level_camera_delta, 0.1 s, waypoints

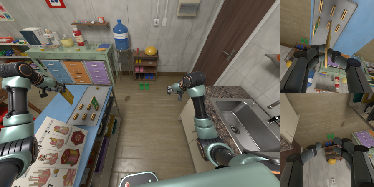R 228 485 467, -8 87 49, -99 -13 8, 26, tips 0 -22 146, 12 21 146, -12 21 147. L -504 436 439, -1 90 44, -98 9 -20, 0, tips 0 7 144, 12 -8 146, -12 -8 146. Base. Camera 803, 0 73 69, 100 0 0

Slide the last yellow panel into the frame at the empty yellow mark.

R500500500500500500499t500500500i500500500m500500500 L500500500500500500500t500472482i500523487m500523487 B501502525
